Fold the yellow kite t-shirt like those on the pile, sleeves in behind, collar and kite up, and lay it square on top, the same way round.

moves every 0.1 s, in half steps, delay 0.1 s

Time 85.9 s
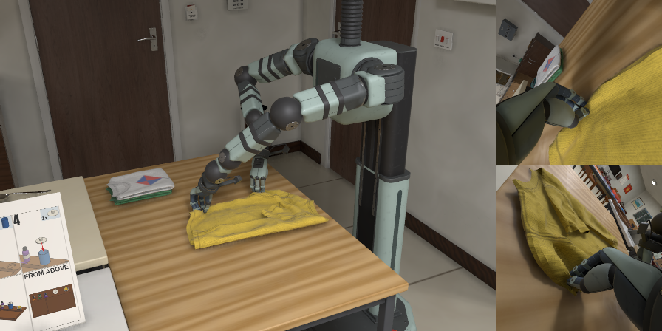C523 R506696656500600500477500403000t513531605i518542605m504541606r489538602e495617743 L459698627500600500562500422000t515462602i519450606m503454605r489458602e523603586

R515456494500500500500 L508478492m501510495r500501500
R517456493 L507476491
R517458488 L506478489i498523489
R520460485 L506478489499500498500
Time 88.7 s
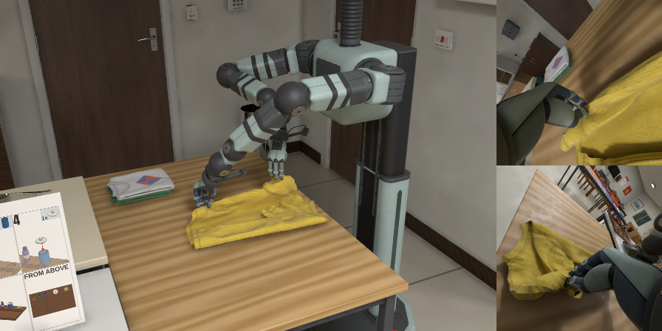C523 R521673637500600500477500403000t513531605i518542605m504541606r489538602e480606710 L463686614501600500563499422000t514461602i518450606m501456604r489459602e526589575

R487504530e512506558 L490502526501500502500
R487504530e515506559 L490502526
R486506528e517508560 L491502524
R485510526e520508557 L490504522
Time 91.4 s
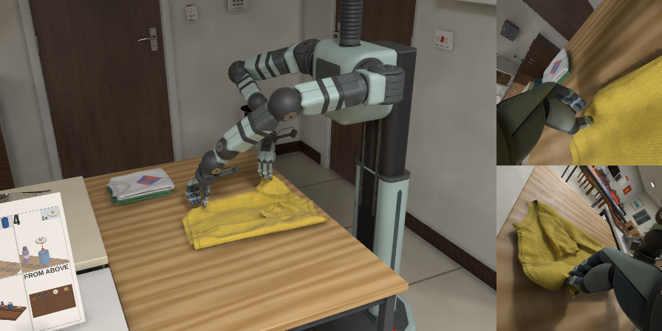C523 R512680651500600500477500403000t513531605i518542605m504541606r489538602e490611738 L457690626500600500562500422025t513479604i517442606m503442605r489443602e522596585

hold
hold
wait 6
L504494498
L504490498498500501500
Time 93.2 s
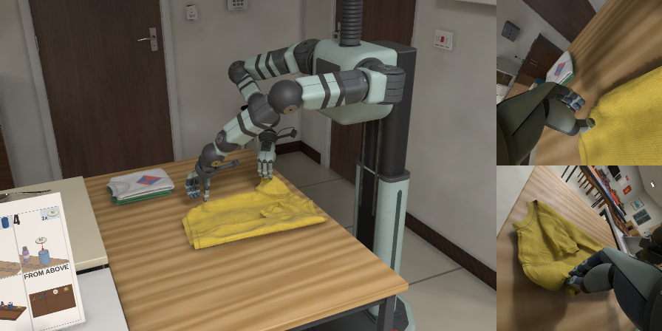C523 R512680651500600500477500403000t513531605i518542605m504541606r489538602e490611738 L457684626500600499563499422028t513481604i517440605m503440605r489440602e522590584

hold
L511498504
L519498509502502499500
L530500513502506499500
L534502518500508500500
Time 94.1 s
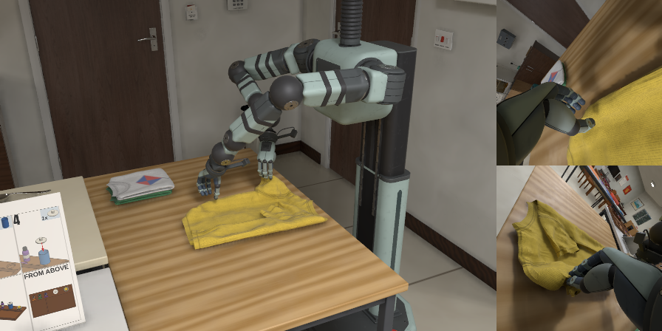C523 R512680651500600500477500403000t513531605i518542605m504541606r489538602e490611738 L467685632500600500557500418028t513481604i517440605m503440605r489440602e523587583

L526528515500504500500e499526498
L517534508502504499500e500530504
L510536502
L505530502
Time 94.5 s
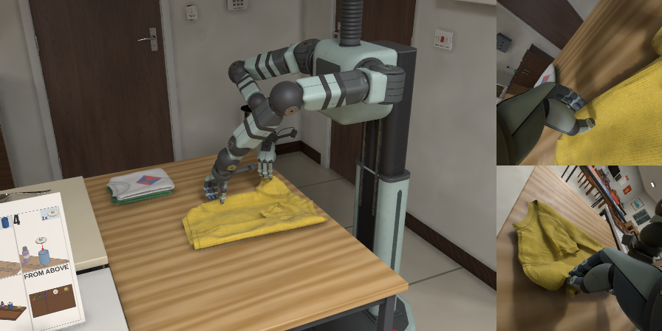C523 R512680651500600500477500403000t513531605i518542605m504541606r489538602e490611738 L471691634501600500554500416028t513481604i517440605m503440605r489440602e523591583

L504522500
L504514500
hold
hold
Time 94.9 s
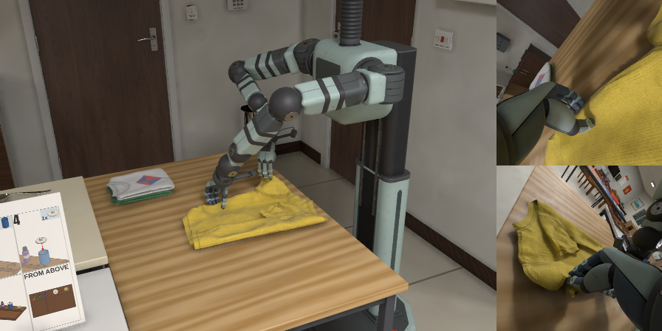C523 R512680651500600500477500403000t513531605i518542605m504541606r489538602e490611738 L471695635501600500554500416028t513481604i517440605m503440605r489440602e522595584

L502500499
hold
hold
hold
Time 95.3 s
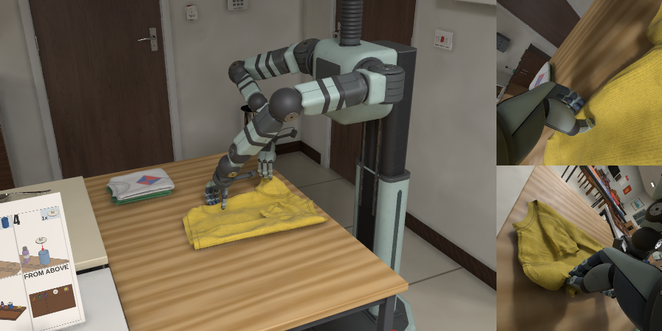C523 R512680651500600500477500403000t513531605i518542605m504541606r489538602e490611738 L471696635501600500554500416028t513481604i517440605m503440605r489440602e522596584

L504500498
L504504498
L504506498
L502506499
L502506499
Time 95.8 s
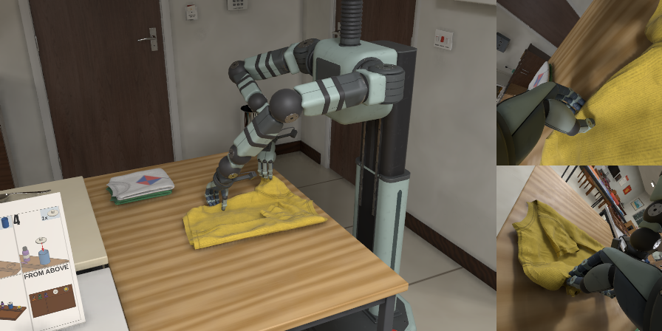C523 R512680651500600500477500403000t513531605i518542605m504541606r489538602e490611738 L472697635501600500554500416028t513481604i517440605m503440605r489440602e522597584

L502506499
L502508499
L504508498
Lt499499500
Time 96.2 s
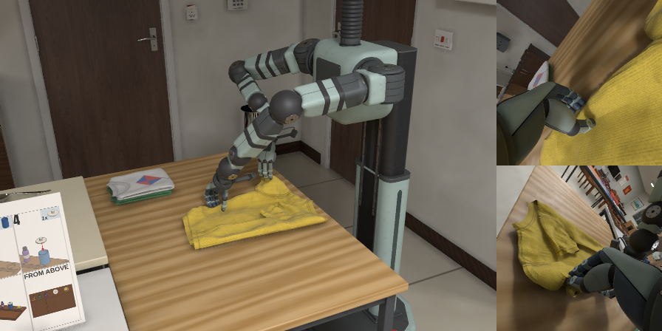C523 R513680651500600500477500403000t513531605i518542605m504541606r489538602e490611738 L471698635500600501554500416029t513482604i517440605m503441605r489440602e522598585

Lm500499500
hold
Lt499498500
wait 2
L504506498t499497500i500504500m500503500r500504500
L506506498t500495500i500506500m500504500r500505500
L507504495r500505500
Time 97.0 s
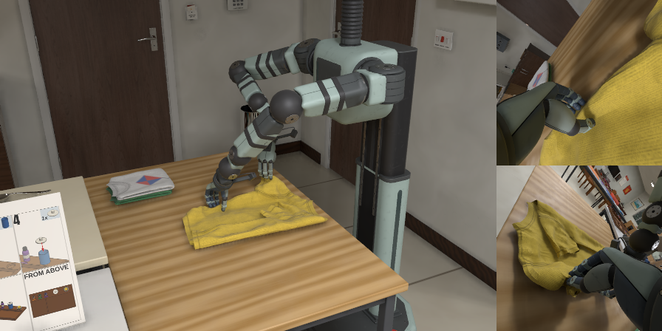C523 R513680651500600500477500403000t513531605i518542605m504541606r489538602e490611738 L471698635501600500554500416027t513481604i517442606m503442605r489442602e522598585

L506504493t500495500i500506500m500504500r500505500
L506504493t500495500i500506500m500504501r500505500
L507504495i500506500m500504501r500505500
L507506495t499495500i500506500m500505500r500505500
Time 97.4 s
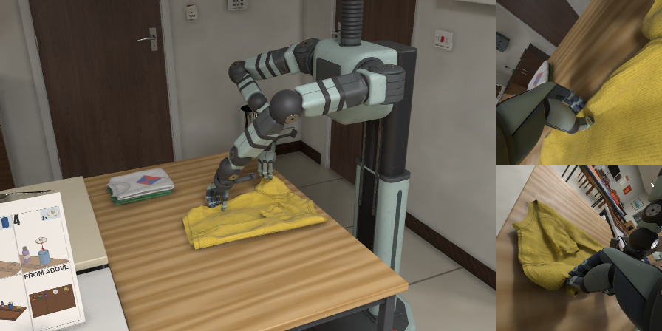C523 R512680651500600500477500403000t513531605i518542605m504541606r489538602e490611738 L472698634501600500554500416017t513477605i517449606m504446605r489448602e523597584

L506506493t499495500i500506500m500506500r500505500
L508506492t499494500i500506500m500506500r500506500
L508504492t499494500i500507499m500505500r500506500
L506506493t500494500i500507498m500506500r500506500
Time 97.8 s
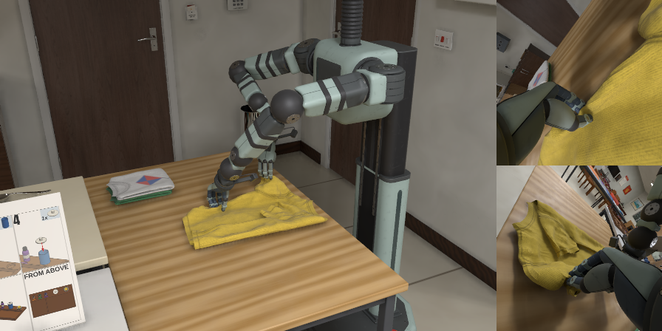C523 R513680651500600500477500403000t513531605i518542605m504541606r489538602e490611738 L473698633501600500554500416007t513473605i517454606m504452606r489453602e523597583

L506506493t500494500i500506498m500506500r500506500
Lt500498499m500506499r500505499
Lt500496499i500502499m500505499
Lt501482494i499511496m500505497
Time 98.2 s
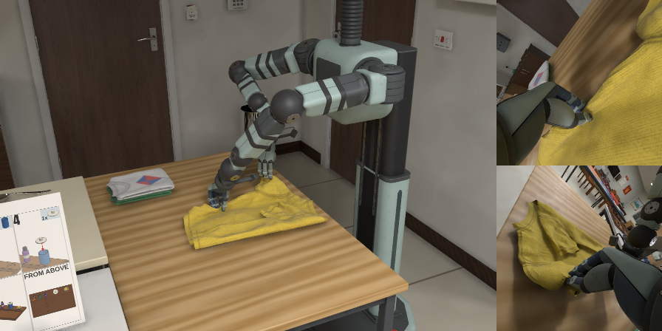C523 R512680651500600500477500403000t513531605i518542605m504541606r489538602e490611738 L473698632500600501554500416002t513471605i518456606m503457606r489460602e523597582

Lt503469486i498518492m501508495
Lt505461478i497524488m501511493
hold
hold
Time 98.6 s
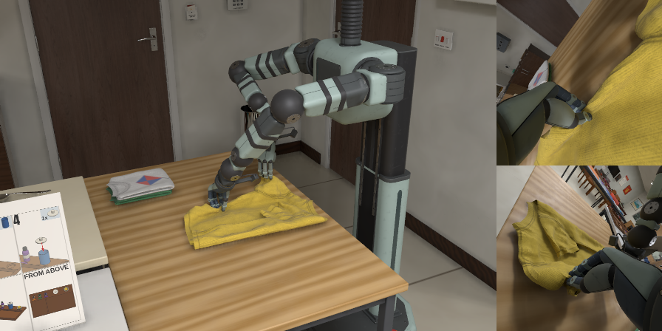C523 R512680651500600500477500403000t513531605i518542605m504541606r489538602e490611738 L473698632500600501554500416000t513470605i518457606m504458606r489461602e523597582

hold
R503496497 L505498496498500501500
R504494494 L506488493
R508488488 L506476489
R513484484 L507466486
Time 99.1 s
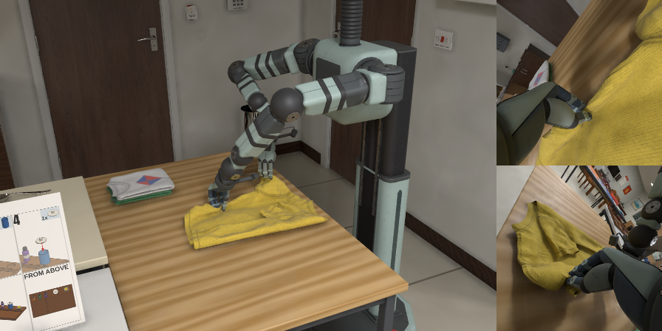C523 R513679651500600500477500403000t513531605i518542605m504541606r489538602e490611737 L473696631500600500554500416000t513470605i518457606m505457606r489461602e523595582

R516480478 L508464483
R517478475 L509468481
R520480470 L509474476
R519482468502500499500 L511478476
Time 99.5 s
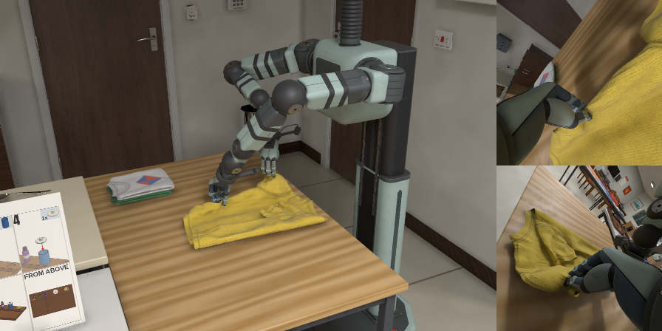C523 R515676647500600500477500403000t513531605i518542605m504541606r489538602e486609730 L474691628500600500554500416000t513470605i518457606m505457606r489461602e524589579

R521486467 L510484474
R521490467 L510486474
R520494472e491500445 L510492478
R516494476 L508494483
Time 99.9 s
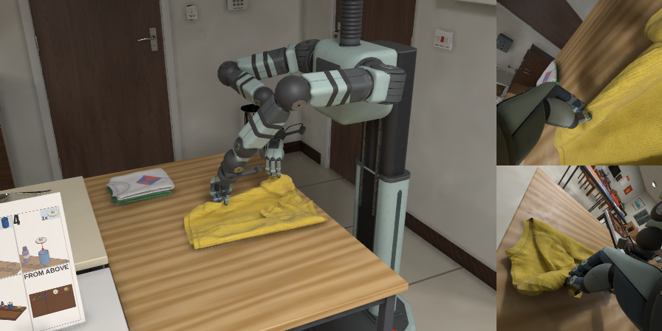C523 R519673640500600500477500403000t513531605i518542605m504541606r489538602e481606716 L476687623500600500554500416000t513470605i518457606m505457606r489461602e526585575

R512496482 L506496489
R508498488 L505498491
R507500495 L504498494
hold
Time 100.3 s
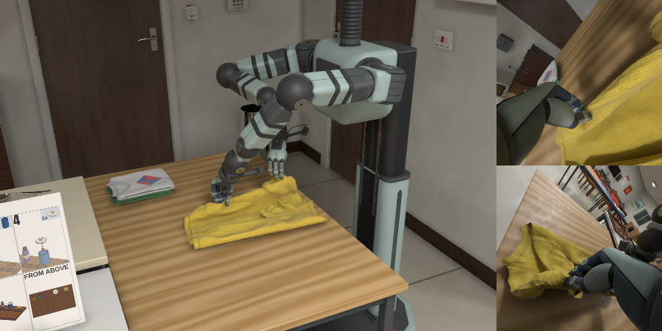C523 R521672636500600500477500403000t513531605i518542605m504541606r489538602e480606708 L477686620500600500554500416000t513470605i518457606m505457606r489461602e527584573

hold
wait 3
R508500492 L504500498
R511502484 L505502496501502502500
R513504475 L505502491
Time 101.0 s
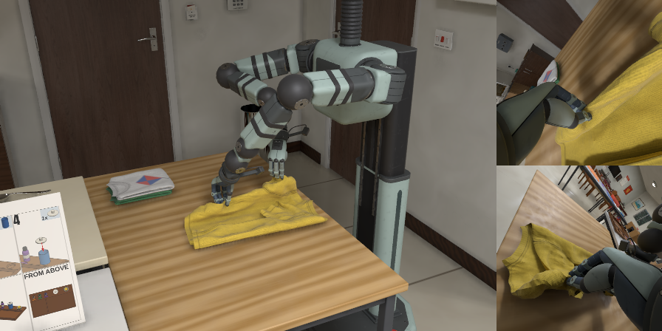C523 R521672636500600500477500403000t513531605i518542605m504541606r489538602e480606707 L477686620500600500554500416000t513470605i518457606m505457606r489461602e527584572

R514508468 L506502489
R517512464 L505502487
R518514466 L506504489
R519516468498500501500 L506506489
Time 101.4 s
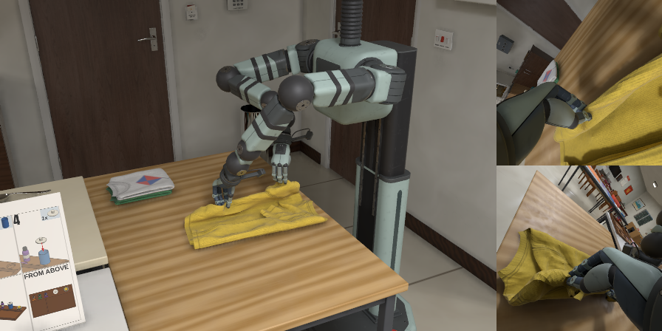C523 R523674629500600500477501403000t513531605i518542605m504541606r489538602e481607698 L478687618500600500553500415000t513470605i518457606m505457606r489461602e528584571

R517516469e510526474 L508506488
R515520469 L507508486
R512524473 L505508487
R511526476 L505508487
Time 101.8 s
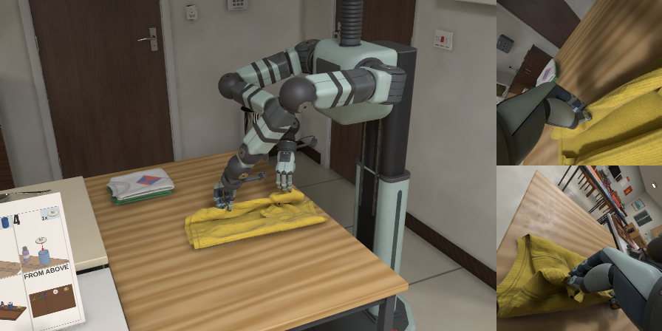C523 R526678623500600500477500403000t513531605i518542605m504541606r489538602e483612691 L479688615500600500554500416000t513470605i518457606m505457606r489461602e528585570

R511526476 L506510489
R509526481 L507510491
R509524485 L505510491
R504516489 L504508494
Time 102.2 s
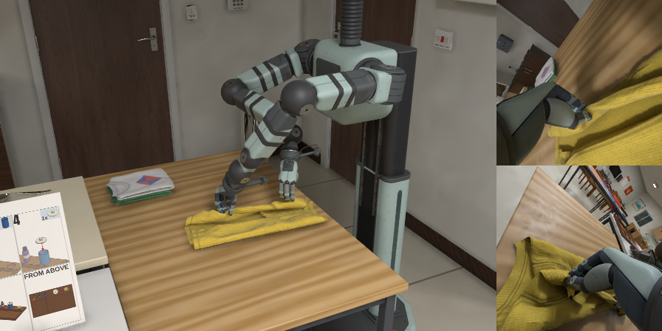C523 R528684617500600500477500403000t513531605i518542605m504541606r489538602e485616688 L480691613499600500554501416000t513470605i518457606m505457606r489461602e529587568

R504510494 L503506497
R504504498
hold
L503498501
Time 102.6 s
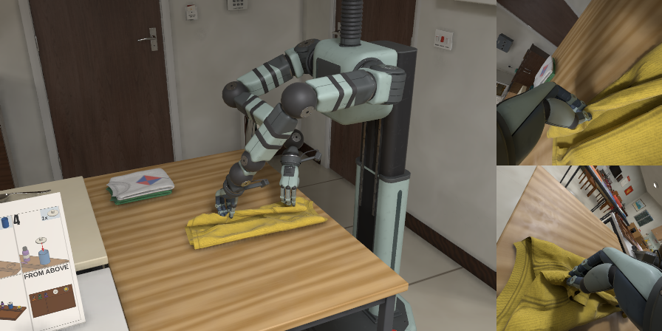C523 R529687616500600500477500403000t513531605i518542605m504541606r489538602e486618687 L480692611500600500554501416000t513470605i518457606m505457606r489461602e529588568

hold
hold
hold
L501498502
R501498502
hold
L501498502
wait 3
R501492506 L500496504
R497482512 L501492506
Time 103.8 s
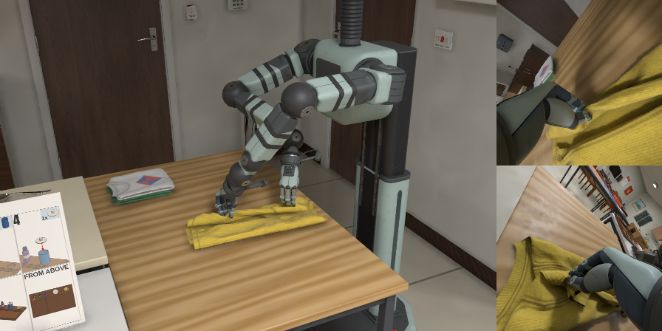C523 R529687616500600500477500403000t513531605i518542605m504541606r489538602e486617687 L480692612499600500554501416000t513470605i518457606m505457606r489461602e529588568

R494472520e492486517 L500488511
R494466527e490480517 L499486513499498498500
R491464530e490478522 L498484516
R488466533e487472525 L497484519
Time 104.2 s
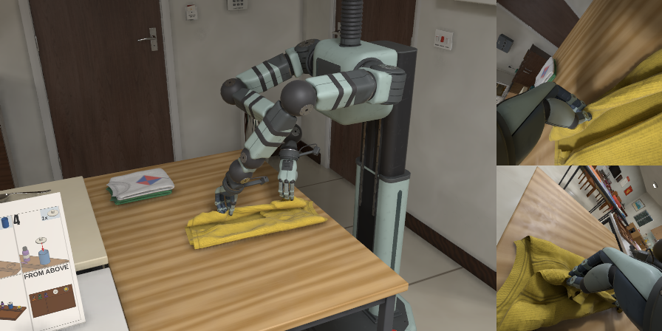C523 R527682619500600500477500403000t513531605i518542605m504541606r489538602e484615690 L480690613500600500554500416000t513470605i518457606m505457606r489461602e529586569

R487470536e488472532 L495486518
R486472539e489474535 L495488518
R486476539e494480542 L495490518
R485480541e493480549 L495490519
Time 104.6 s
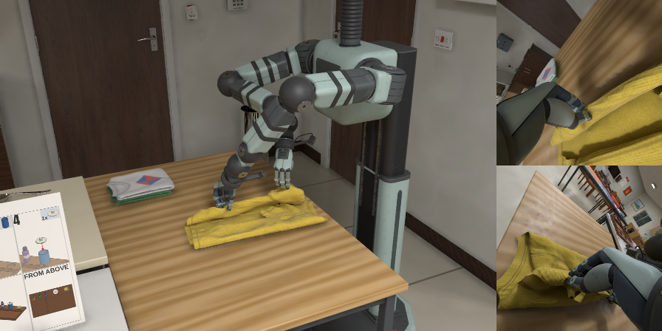C523 R524675626500600500477500403000t513531605i518542605m504541606r489538602e481609696 L478688617500600500554500416000t513470605i518457606m505457606r489461602e528585571

R485484541e497486558 L494492520
R484492544e501494567 L493496525
R482498545e507502576 L490498528
R482504543e513508580 L491502530
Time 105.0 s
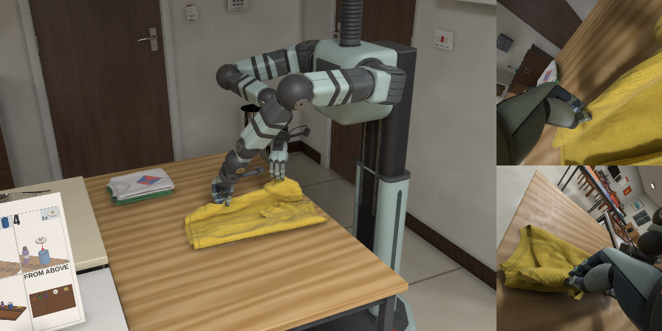C523 R521672635500600500477500403000t513531605i518542605m504541606r489538602e480606707 L477686621500600500554500416000t513470605i518457606m505457606r489461602e527584573

R484506538e516510576 L492502527
R485508531e516508563 L493502525
R492508521e513506545 L496504517
R495504513e511504530 L498502512
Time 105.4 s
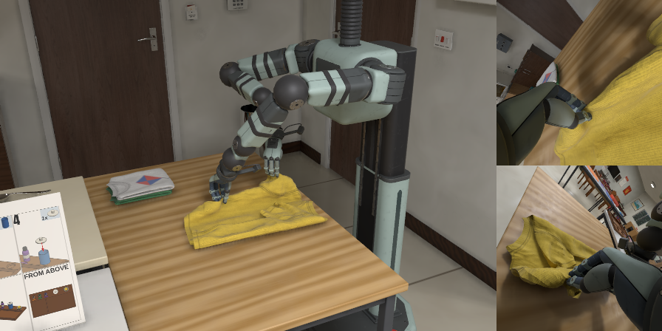C523 R517674643500600500477500403000t513531605i518542605m504541606r489538602e483608722 L475687626501600500554499416000t513470605i518457606m505457606r489461602e525586577

R498502505 L500500504
hold
hold
hold
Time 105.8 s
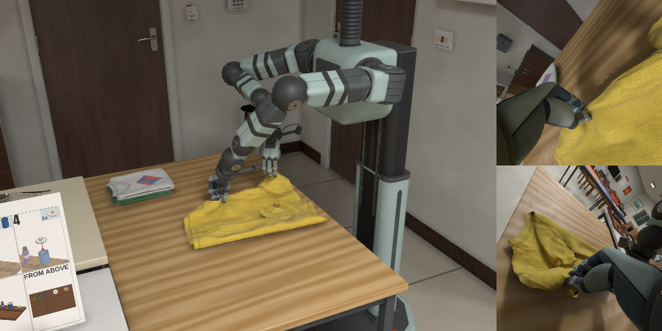C523 R516675645500600500477500403000t513531605i518542605m504541606r489538602e484609726 L474688628500600500554500416000t513470605i518457606m505457606r489461602e524586578

hold
hold
R504500498 L503498497
hold
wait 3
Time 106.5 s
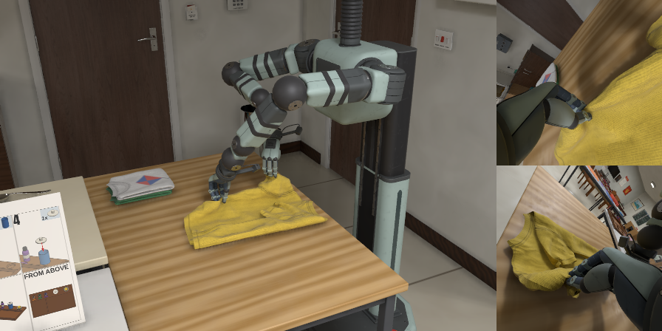C523 R516675645500600500477500403000t513531605i518542605m504541606r489538602e484609726 L474688628500600500554500416000t513470605i518457606m505457606r489461602e524586578

R506496493 L504500498
R511492484 L506500493
R515490474 L508500488
R518492466503502501500 L509498485
R521494463 L511498484
